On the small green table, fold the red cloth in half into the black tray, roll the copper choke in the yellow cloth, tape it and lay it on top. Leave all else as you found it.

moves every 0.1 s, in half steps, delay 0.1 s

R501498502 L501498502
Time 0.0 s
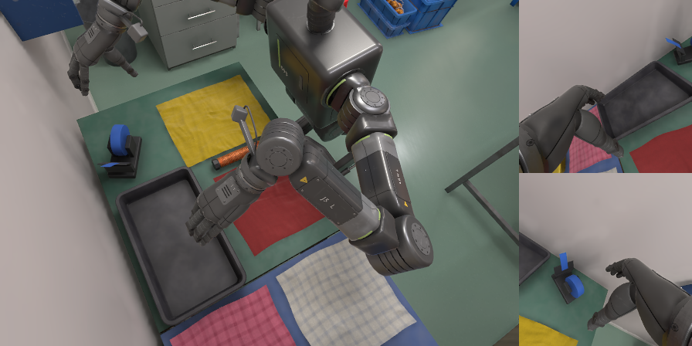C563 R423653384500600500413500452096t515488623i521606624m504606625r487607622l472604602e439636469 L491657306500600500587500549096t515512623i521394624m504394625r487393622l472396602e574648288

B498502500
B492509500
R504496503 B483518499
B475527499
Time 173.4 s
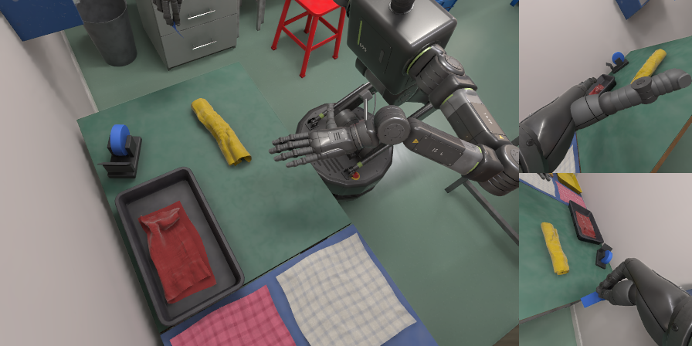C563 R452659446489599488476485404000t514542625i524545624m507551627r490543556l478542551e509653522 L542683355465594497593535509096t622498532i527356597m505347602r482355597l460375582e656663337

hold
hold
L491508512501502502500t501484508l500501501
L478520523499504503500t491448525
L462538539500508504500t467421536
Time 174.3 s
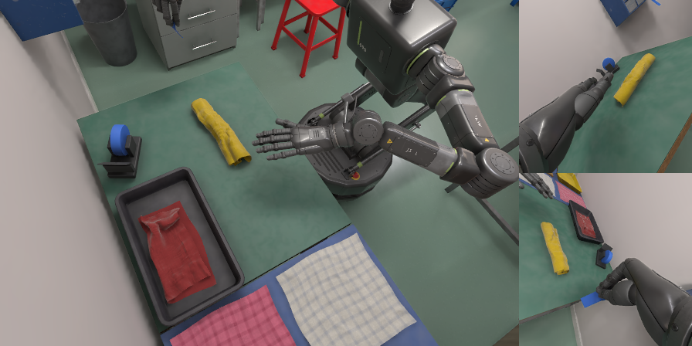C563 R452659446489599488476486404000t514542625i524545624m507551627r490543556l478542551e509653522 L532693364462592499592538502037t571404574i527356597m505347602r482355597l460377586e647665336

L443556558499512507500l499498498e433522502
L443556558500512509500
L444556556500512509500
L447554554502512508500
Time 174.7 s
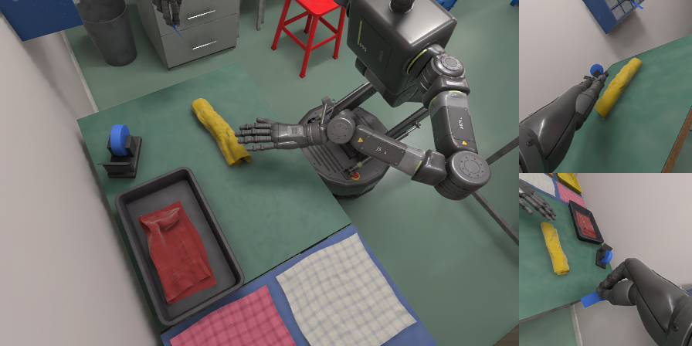C563 R452659446489599488476485404000t514542625i524545624m507551627r490543556l478542551e509653522 L518706376457590503590544494029t556396574i527356597m505347602r482355597l460376585e633669336

L452552546501512506500
L472546531
L488540516499504503500
L497532504499500503500
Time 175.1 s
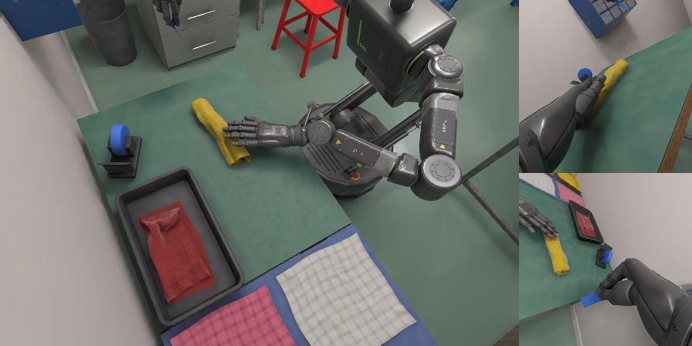C563 R452659446489599488476486404000t514542625i524545624m507551627r490543556l478542551e509653523 L510716384454589506588546488029t556396574i527356597m505347602r482355597l460376585e622678339

L501526502
L503516501
hold
L502502499m500501502
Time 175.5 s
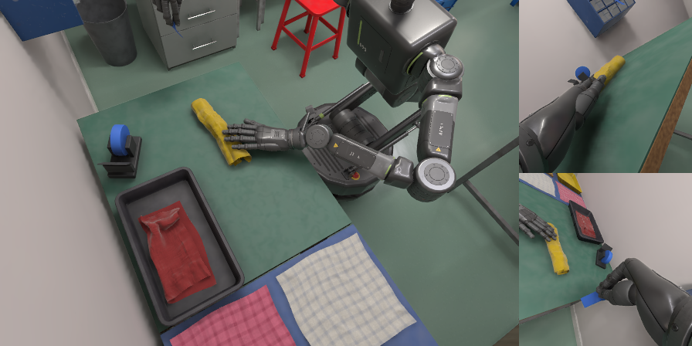C563 R452659446489599488476485404000t514542625i524545624m507551627r490543556l478542551e509653523 L510721385453588506587548488030t556396574i527356597m505346600r482354596l460376585e622682339

Lr500501501
Ll500499498
Lm500503503r500501502
L495502496
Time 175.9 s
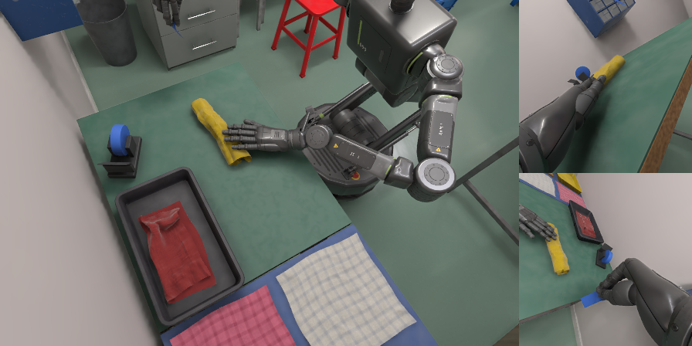C563 R452659446489599488476485404000t514542625i524545624m507551627r490543556l478542551e509653523 L510721384453588506587548488030t556396574i527356597m505345600r482354596l460376585e622683339

L485506490m499503503r500502502
L476508481m499503504r500501501l500499497
L468508474r500502501l500499497
L461508471m499504505l500499496
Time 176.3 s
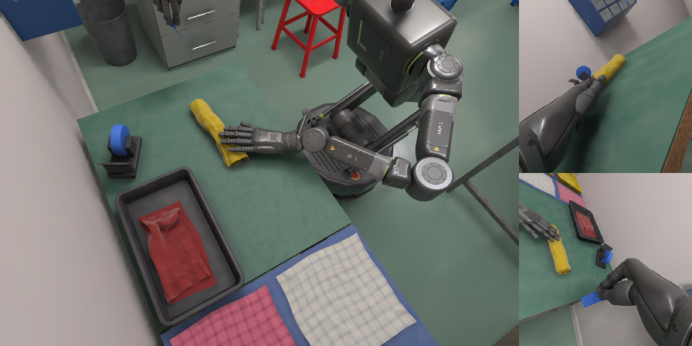C563 R452659446489599488476485404000t514542625i524545624m507551627r490543556l478542551e509653522 L506721382452588506587548488031t556396574i527356596m505345600r482355597l460377585e621683340

L460508469l499498497
L460508469m500504504r500499499l500500499
L460508469i500505506l500501502
L460508469i500506507m501503503
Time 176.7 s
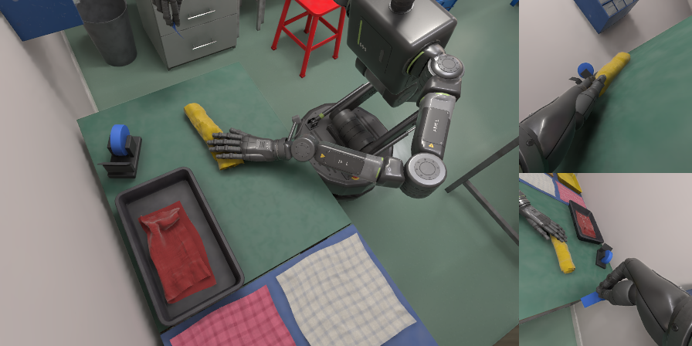C563 R452659446489599488476486404000t514542625i524545624m507551627r490543556l478542551e509653522 L498722376452588507587548488031t556396574i527353592m503348603r482356598l460376583e615680341

L461506471i500507508m501501501l500501502
L461508471i499507508m501498498
L461506471i500507508m500497497
L464506472l500499499
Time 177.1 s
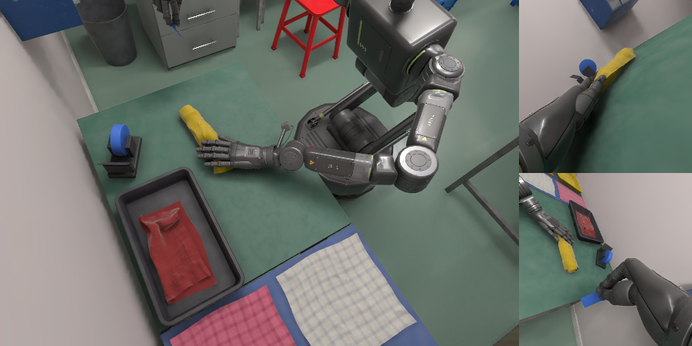C563 R452659446489599488476485404000t514542625i524545624m507551627r490543556l478542551e509653522 L490723370452588507587548488029t556396574i527356596m504348604r482356597l460377585e609676343

L470508475i500505506
L481506481
Lt497500502i499502502
Lt495500503i499500501
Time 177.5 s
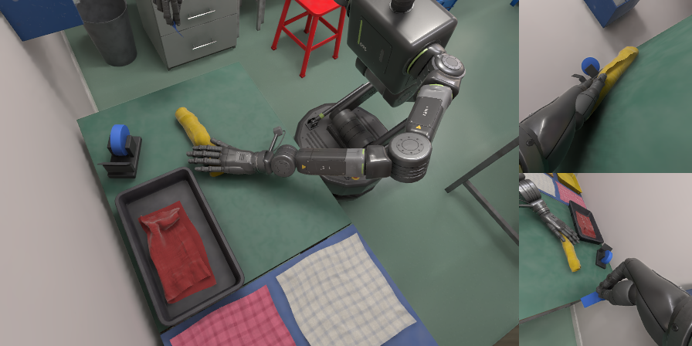C563 R453659446489599488476485404000t514542625i524545624m507551627r490543556l478542551e509653523 L485722366452587507586549488028t559396572i527360600m504347602r482356597l460376584e602668347

Li500499500
L503512496t494500504i500499500
L503514496t494500504i500501501
Lt493500505i500501501
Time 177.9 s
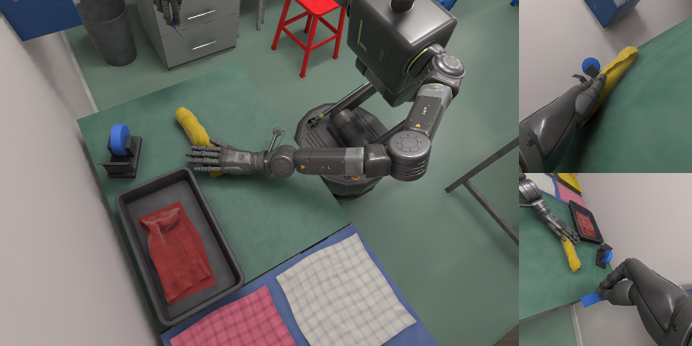C563 R452659446489599488476485404000t514542625i524545624m507551627r490543556l478542551e509653522 L484722366452587507586549488029t559396572i527357598m504347602r482356597l460376584e601667347

Li500502501
Lt492500505
R509504488496500505500 L503514496t491499504i500502500
R521512475492502511500 Lt491499504i500502500
R533524457487504518500 Lt491499504i501499497
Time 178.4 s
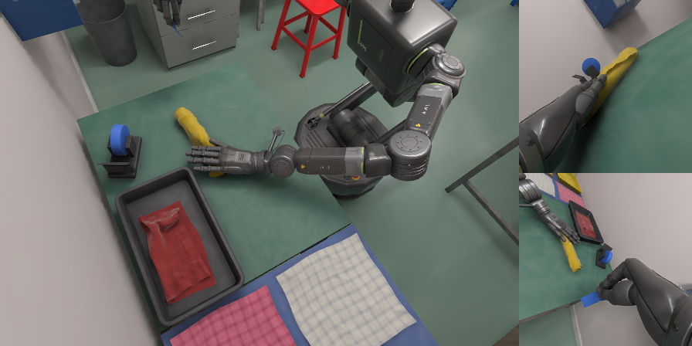C563 R453660446488598487476484404000t514542625i524545624m507551627r490543556l478542551e509654523 L484722366451587508586549488029t558396574i526358600m504347602r482356597l460376584e601667347

R545532441481504524500 Li501497496
R555538429479502528500 Lt494501505i500497498
R560542426476502531500 Lt494501505
R561542424476504531500 Lt494502506
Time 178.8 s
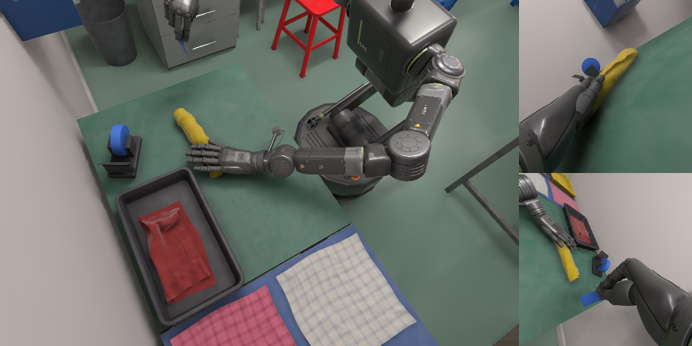C563 R460666435473593477477470407000t515542625i524545624m507550627r490543556l478542551e509662530 L484722367451587507586549488027t553394573i527357597m504347602r482356597l460376584e601667348

R561542424476504531500t502517495e498536505
R561542424478504530500 Lt496503507
R559544425476502531500 Lt498504506
R558544423476502531500 Lt500503505
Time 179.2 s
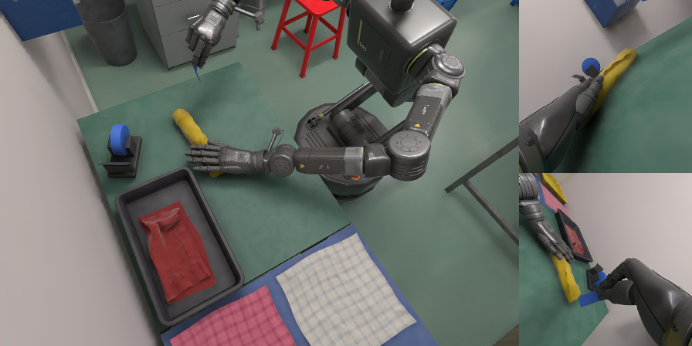C563 R471674420453581464483452414000t515542626i524546624m507551627r490543556l478542551e508670532 L484722366452587507587548488028t551395575i526357597m504347602r482356597l460376584e601667347

R556544424476504531500 Lt500503504
R552550428478504530500 Lt500503504
R546560434480504529500 L504512498t500502503i501500500
R527558453485504522500 L504512498t500502503
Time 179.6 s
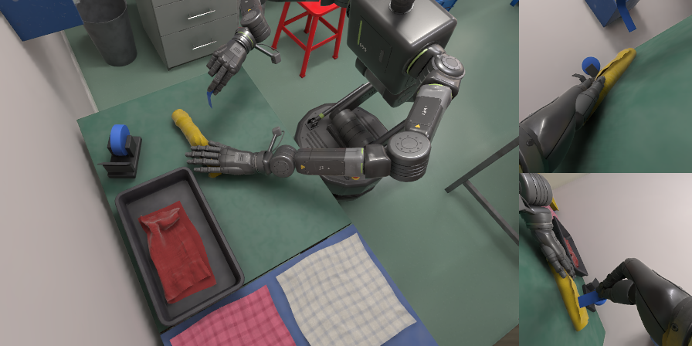C563 R482683404438563453493436423000t515542626i524546624m507550627r490543556l478542551e508686522 L484722366452587507587549488030t553396576i526357597m504347602r482356597l460376584e601667347

R509548475 Lt500502503
R498528492
Lt500501503
Li499500500
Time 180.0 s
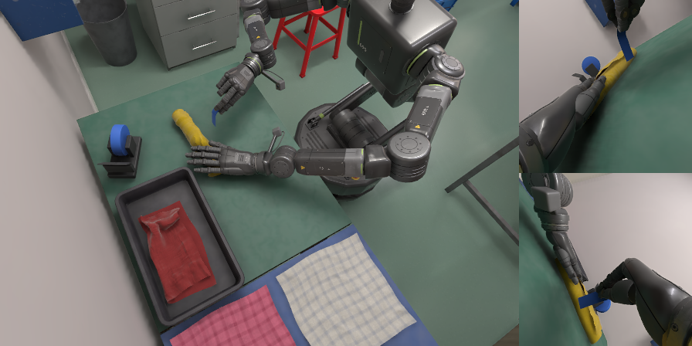C563 R485692398432554450498431428000t515542626i524546624m507550627r490543556l478542551e512700516 L484722366452587507586549488030t555397575i527356597m504347602r482356597l460376584e601668347

L502512499
Lt500501502i499501501
hold
R501500502 L503512501t500502503
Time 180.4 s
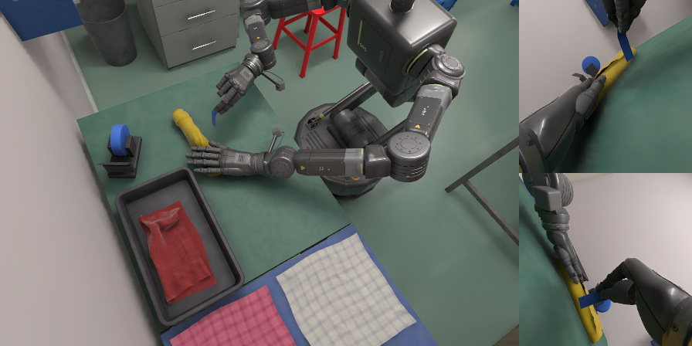C563 R485692398432554450498431428000t515542626i524546624m507550627r490543556l478542551e512700516 L484723366452587507586549488030t556396575i527356596m504347602r482356597l460376584e601668347

Lt501502503
hold
Lt500502503
Lt499501502
L503512501
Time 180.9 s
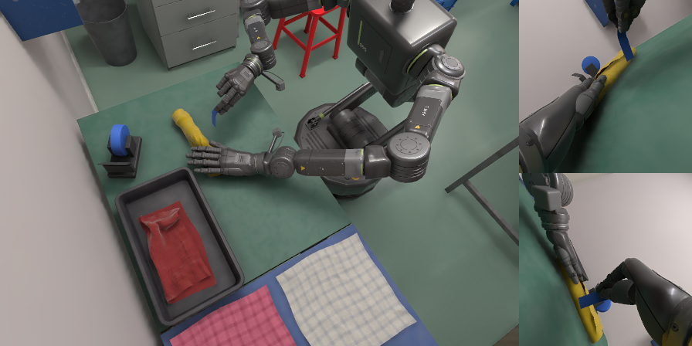C563 R485693398432554450498431428000t515542626i524546624m507550627r490543556l478542551e512700516 L484723366452587507586549488030t556396575i527356596m504347602r482356597l460376584e601668347

Li500502502
Lt499501503
hold
L503512501t498501503i500501502
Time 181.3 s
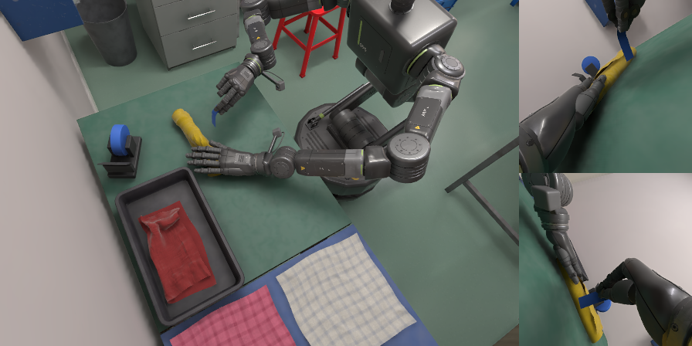C563 R485693398432554450498431428000t515542626i524546624m507550627r490543556l478542551e512700516 L484723366452587507586549488030t556396575i527357597m504347602r482356597l460376584e602668347

Lt500502503
L503514501t500502503
Lt499501502
Lt498501502i500503504
L502514499
Li500504505
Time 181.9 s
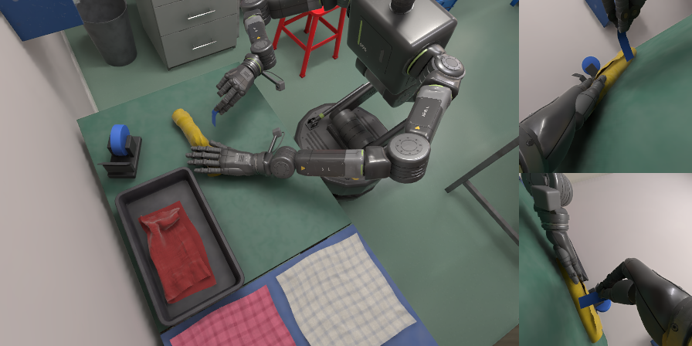C563 R485693398432554450498431428000t515542626i524546624m507550627r490543556l478542551e512700516 L484723366451587507586549488031t556397575i527355595m504347602r482356597l460376584e602669347

Lt498500502
R492502498502492504500 Li500505505
R481506494507482510500
R471512493512472514500 Lt497500501i499504504
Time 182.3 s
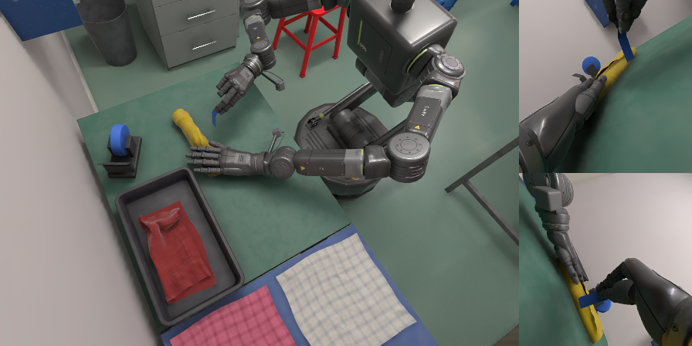C563 R485693397432553449500431428000t515542626i524546624m507550627r490543556l478542551e512700517 L484723366451587507586549488031t556397575i527356596m504347602r482356597l460376584e601668347

R470514491513468516500 Lt497500501
R471514493511472512500 Lt497500502
R475510491507478510500
R480508493 Lt497500502
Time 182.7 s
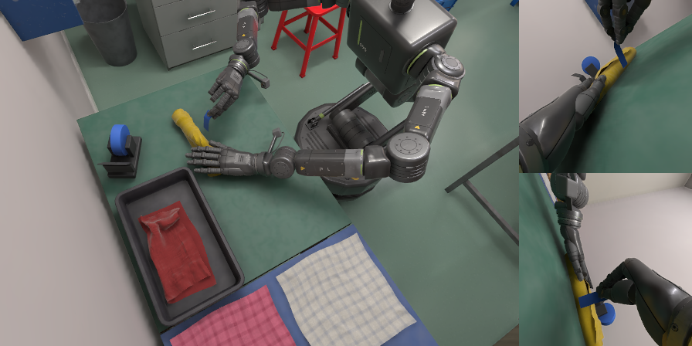C563 R479696395438552441520438424000t515542626i524546624m507550627r490543556l478542551e509692520 L484723366451587507586549488029t556396574i526357597m504347602r482356597l460376584e601668347

R484508491502494504500 Li500502503
R493510495502498499500
R499510498 Lt497500502i501502503
R506512503503500496500
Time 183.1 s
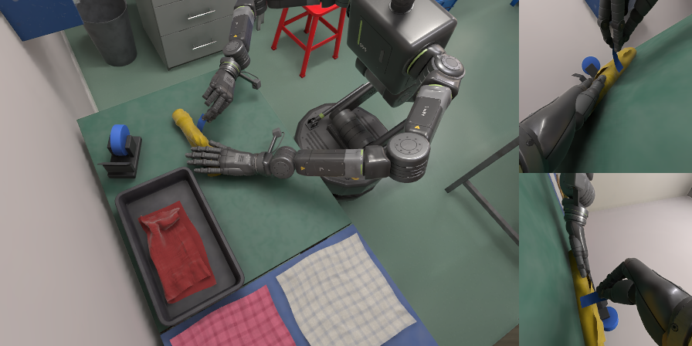C563 R476698394440551439526440424000t515542626i524546624m507550627r490543556l478542551e508689519 L484723366451587507586549488030t556396574i526356596m504347602r482356597l460376584e601668347

R508512507503500496500 Li501504504
R509512509503500496500 Lt496500502i501505505
R509514509504500495500
R510512506504500495500
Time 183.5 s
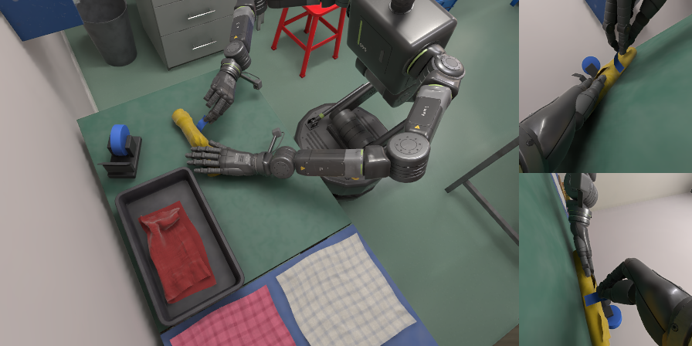C563 R477700395441554440525441423000t515542626i524546624m507551627r490543556l478542551e509689520 L484723366451587507586549488029t556396574i527357597m504347602r482356597l460376584e601668347

R508512507503500496500
R510512506503500496500 Li501502503
R508512507503500496500
R507506505
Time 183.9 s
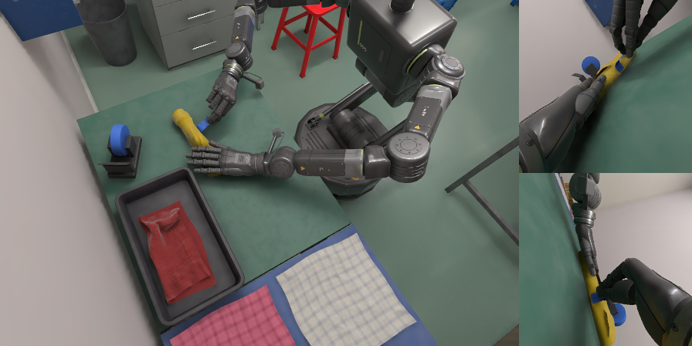C563 R479704396443557441523442422000t515542626i524546624m507551627r490543556l478542551e509689521 L484723366451587507586549488029t556396574i527357597m504347602r482356597l460376584e601668347

hold
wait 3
Lt495500502
R499500498
hold
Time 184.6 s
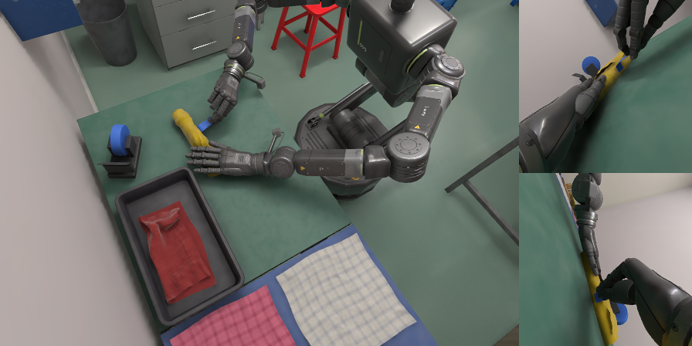C563 R480705397443558441522442422000t515542626i524546624m507551627r490543556l478542551e509689522 L484723366451587507586549488030t556396574i527356596m504347602r482356597l460376584e601668347

Lt495499502i501504504
hold
hold
hold
hold
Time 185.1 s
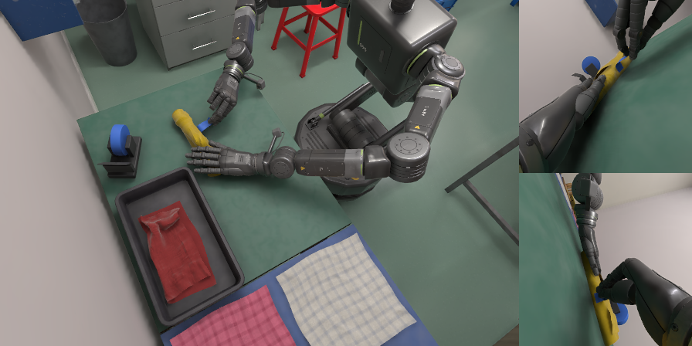C563 R479705396443558441522442422000t515542626i524546624m507551627r490543556l478542551e509689521 L484723366451587507586549488029t556396574i526357597m504347602r482356597l460376584e601668347

Li502502503
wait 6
Li501505505
L511514508
L523514517
L537514526
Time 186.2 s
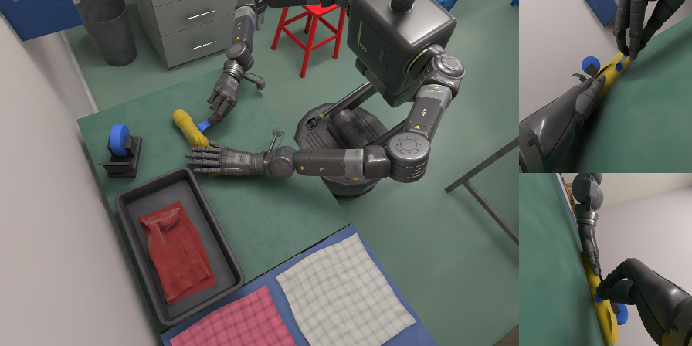C563 R479705396443558441522442422000t515542626i524546624m507551627r490543556l478542551e509689521 L484723366452587507586549488029t555396574i526357598m504347602r482356597l460376584e602669347

L545514532t498500502i503504505
L546514534t502500499
L541512534i501505507
L533514527t503500499i502507509
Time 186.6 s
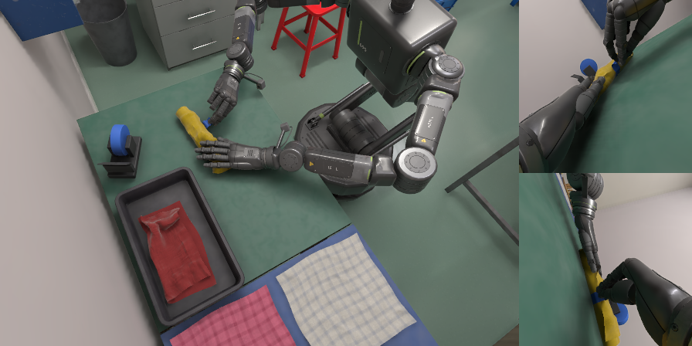C563 R480705396443558441522442422000t515542626i524546624m507551627r490543556l478542551e509689521 L491723371451587507586549489031t552396577i527353592m504347602r482356597l460376584e610679343

Lt501500499i501510511
Lt501500499i501509511
Lt501500499i501510512
R501498502 Lt500500499i501510512m501501501
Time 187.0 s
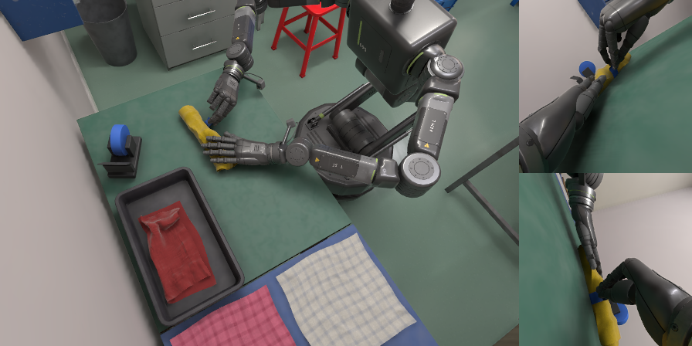C563 R479705396443558441522442422000t515542626i524546624m507551627r490543556l478542551e509689521 L495723374451587507586549489032t555396575i527352591m504346601r482356597l460376584e613682342

Li501511513
Li501512514
Rt502516495i498496499r499500500 Li501513515
R504498503t501507497i499503500m499498497r499499502l500500501 Li501514515
Rt501495499i501512502m500510499r500499504l501498506 Li501515516
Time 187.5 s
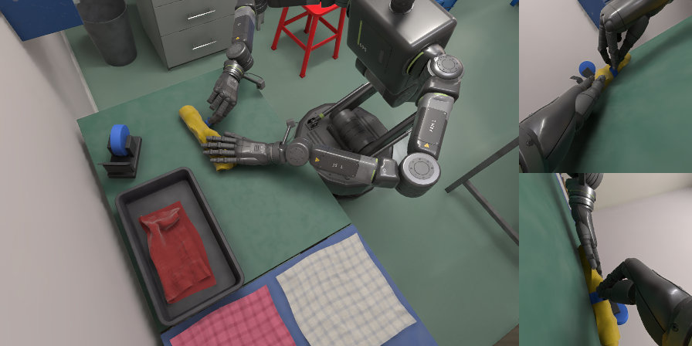C563 R479705396443558441522442422000t515542626i524546624m507551627r490543556l478542551e509689522 L495723374451587507586549489032t555396574i527352591m504347602r482356597l460376584e613682342

Rt501487499i501520502m500515500r500498508l501498507 L506514503i502516516
Rt501487499i502517501m500515500 Li502517517
Rt500489500i499511499m500508500r500499505l500499503 Li502518517
Ri499505499 Li501518517
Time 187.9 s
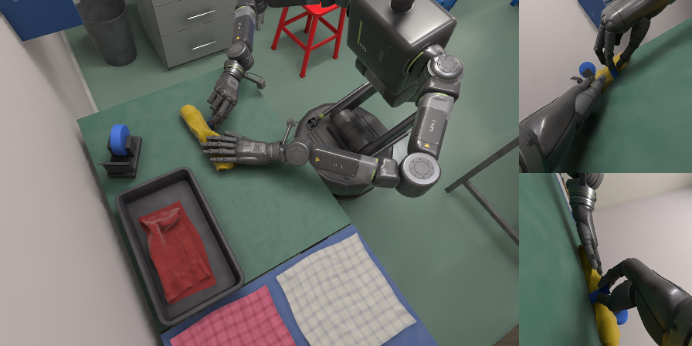C563 R480705397443558441522442422016t515532625i525561627m507564626r490540563l479539558e509689522 L495722374451587507586550489031t555396574i527354593m505347602r482356597l460376584e613682342

Rl500500501 Li501518517
Rt500499500 L505518502i500518517
R503498501m499501500 Li500519517
R508490507
